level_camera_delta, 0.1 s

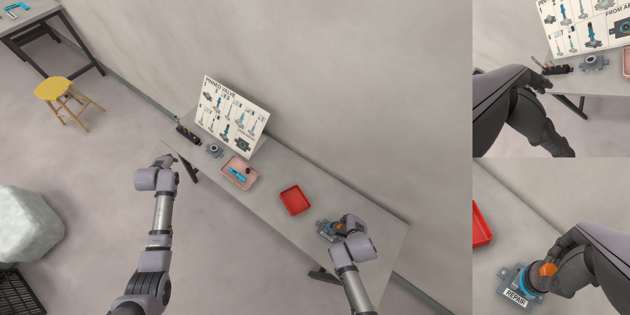R 442 897 125, 0 100 -1, 57 1 82, 19, tips 16 28 124, 22 62 125, 5 64 125, -12 41 57, -27 39 53. L -277 817 339, 0 100 0, 4 0 -100, 96, tips 15 12 123, 26 -105 124, 5 -106 125, -16 -106 122, -40 -102 103. Base. Camera 1034, 0 89 45, 100 0 0

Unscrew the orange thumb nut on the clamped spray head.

R502500498501451501485t501524492i499491497m500488495r500500500l500501499 L501500500 B500500500
